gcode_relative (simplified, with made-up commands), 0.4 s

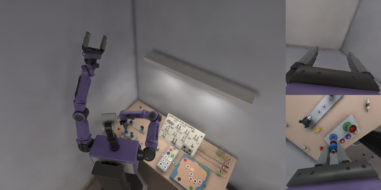R 423 43 139, 0 0 -100, -85 -52 0, 26. L 340 90 1160, 36 -32 87, 69 -54 -48, 94. Base. Camera -432 -293 1577, 67 12 -73, 16 -99 -1

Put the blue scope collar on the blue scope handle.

T1 G91 G1 X0.0 Y-0.1 Z-4.2 A0.0 B0.0 C0.0 S0.0
